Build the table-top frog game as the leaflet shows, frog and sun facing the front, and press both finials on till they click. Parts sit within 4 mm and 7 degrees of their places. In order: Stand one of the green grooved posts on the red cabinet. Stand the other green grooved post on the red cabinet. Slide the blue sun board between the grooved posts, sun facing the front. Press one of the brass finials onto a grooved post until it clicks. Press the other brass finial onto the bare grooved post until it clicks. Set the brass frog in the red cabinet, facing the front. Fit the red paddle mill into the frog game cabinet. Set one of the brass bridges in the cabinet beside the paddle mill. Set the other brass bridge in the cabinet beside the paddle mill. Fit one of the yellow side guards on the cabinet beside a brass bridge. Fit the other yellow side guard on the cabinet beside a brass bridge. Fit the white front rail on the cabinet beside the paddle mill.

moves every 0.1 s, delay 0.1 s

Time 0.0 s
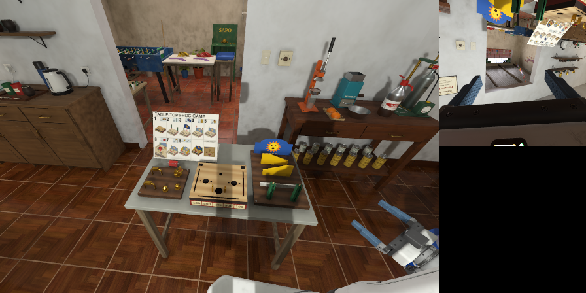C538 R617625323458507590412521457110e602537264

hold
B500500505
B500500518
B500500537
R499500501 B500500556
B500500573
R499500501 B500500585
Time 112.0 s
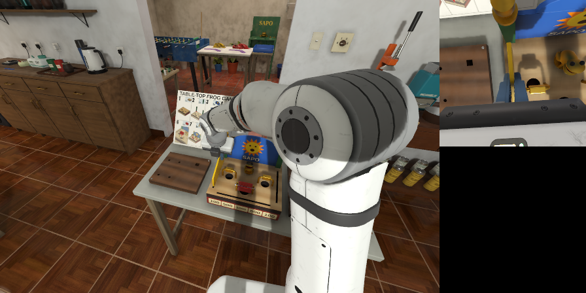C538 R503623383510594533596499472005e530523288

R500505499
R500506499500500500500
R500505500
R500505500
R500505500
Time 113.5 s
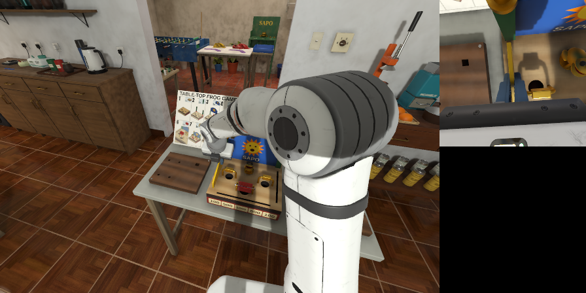C538 R503630383510594533596500472005e529524291

R500499500
hold
hold
R500497499
R500492497
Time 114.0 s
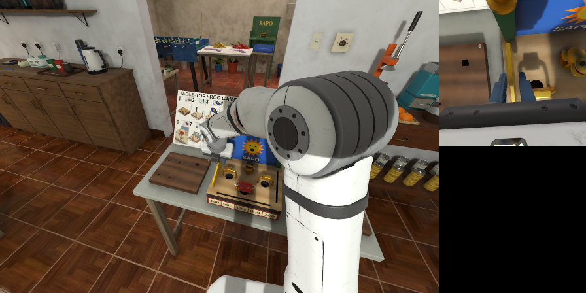C538 R503630383510594533596500472020e529524291

R499485495
R498478492
R499472491500499500500
R506467491500496500500
R517464493500492500512
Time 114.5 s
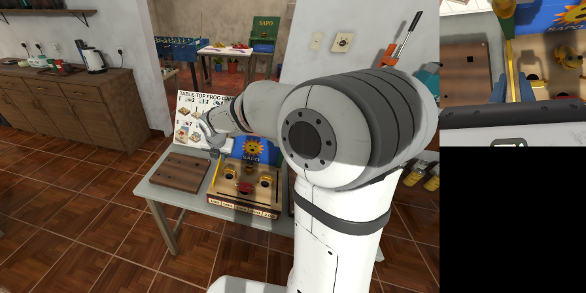C538 R503620380510594533596500473020e531522284

R530466497500487500500
R540470501500484500500
R545476504500483500500
R548480506500482500500
R550485507500482500500
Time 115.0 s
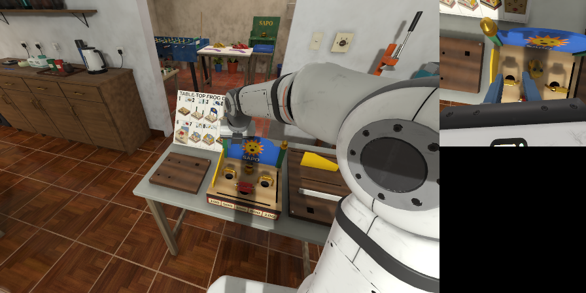C538 R519603378501594534600500497032e540519272

R550489507500482499500
R550491508500482499500
R551494508500482499500
R552497508500482499500
R551499508500482499500
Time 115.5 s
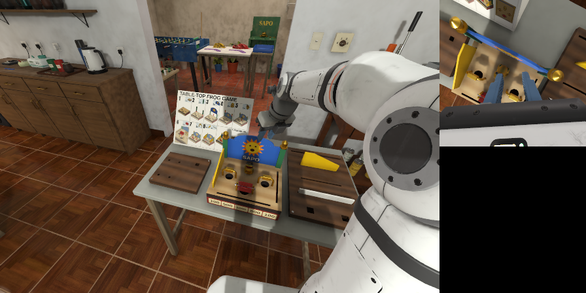C538 R547597382489594532595501530032e545519273

R551502509500483500500
R551504509500483500500
R551507508500482499500
R551509508500482499500
R550511509500483499500
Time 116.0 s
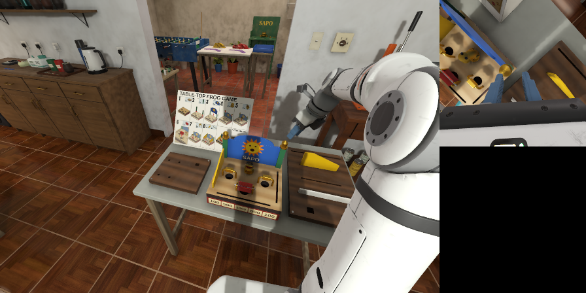C538 R575598386479594526580501560032e555522286

R550514509500483499500
R549517509500482500500
R548521509500482500500
R545525509501483500500
R541529508501483500500
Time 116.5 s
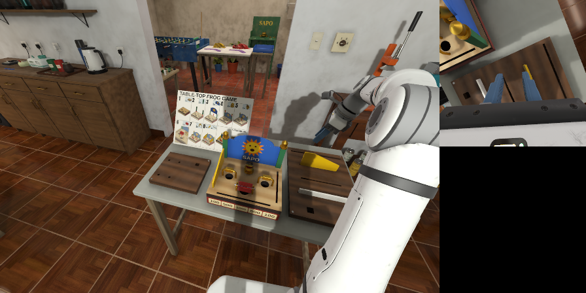C538 R603607391471594518555502583032e572533303

R535535508500483499500
R525538507500485499500
R511532505500490500500
R502522503500494500500
R499511501
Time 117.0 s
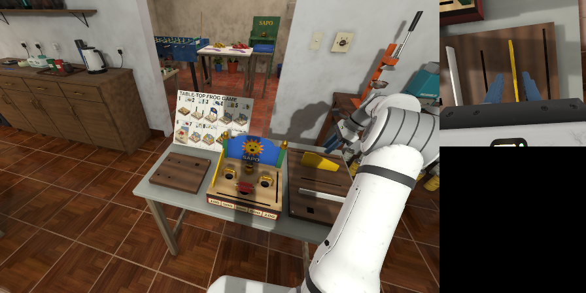C539 R619625395466594509530502595032e586548315

hold
hold
hold
R496508501
R493517501501500499500
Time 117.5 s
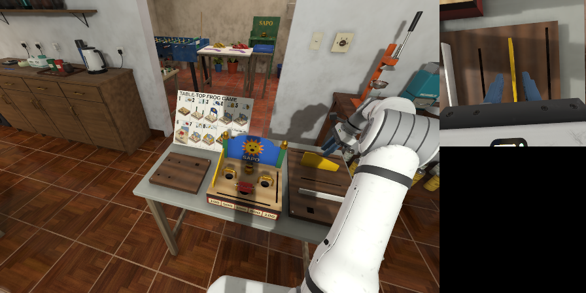C538 R619628395466594508528502596032e586549316

R491522502
R491523502
R493520502
R495514501500501500468
R497507500
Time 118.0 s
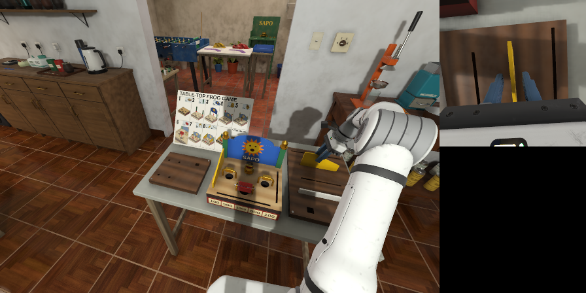C539 R614639396467594509528501596032e585550318

R499503500
hold
hold
hold
hold
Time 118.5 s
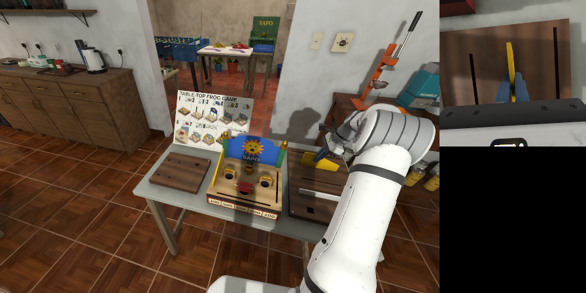C538 R614641396467594509528501596006e585550319

hold
hold
R500495500
R500490500
R500484500
R499481499
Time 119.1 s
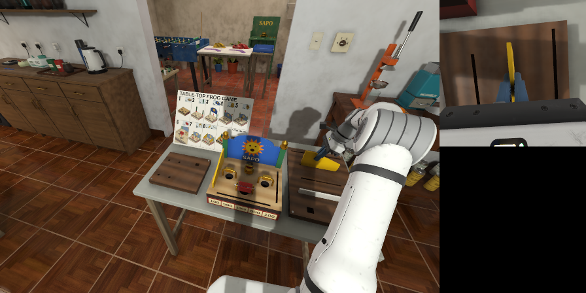C538 R614638396467594509528501596005e585550318

R495478494500503500500
R490477489500508500500
R486480485500513500500
R484485483500516500500
R483489482500518500500
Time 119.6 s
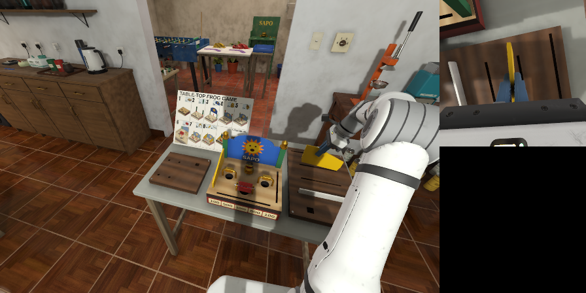C538 R609627391469594514542500591005e580541311

R482490482500519500500
R481491482500519500500
R481492482499519500500
R481493483499519500500
R481493483500519500500
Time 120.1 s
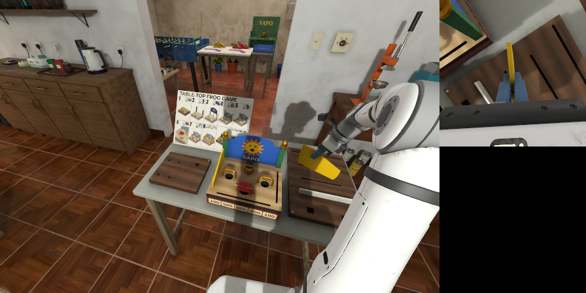C538 R599622382477594524572500570005e569529297

R480494483500519500500
R479494483500519500500
R479495484500519500500
R478495485500519501500
R478495486500519501500
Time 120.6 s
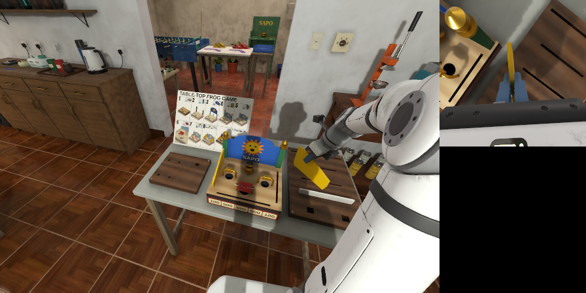C538 R587619373487594531592500539005e557522282

R477495487499518500500
R476496487499518500500
R476497489500519500500
R475498491500519500500
R474499492500519501500
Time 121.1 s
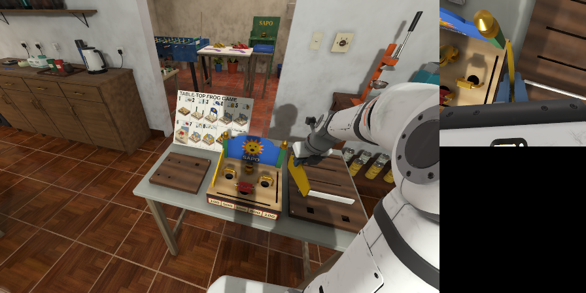C538 R574617366499594533600499505005e548518270

R475501496500519501500
R477504499500518501500
R482508501500513500500
R488511502500508500500
R494507502500504501500
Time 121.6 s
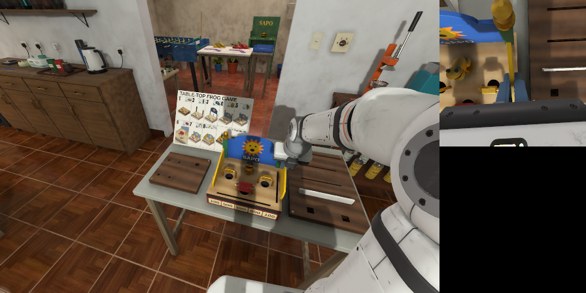C538 R563620365509594532597499475005e545518266

hold
R500500499
hold
hold
hold
R500500501500501499500
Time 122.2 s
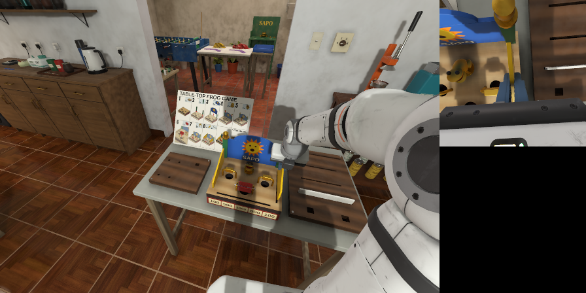C538 R562621365509594532596500473005e545518267

R500501501
R500503501
R500505500
R500506500
R500505500
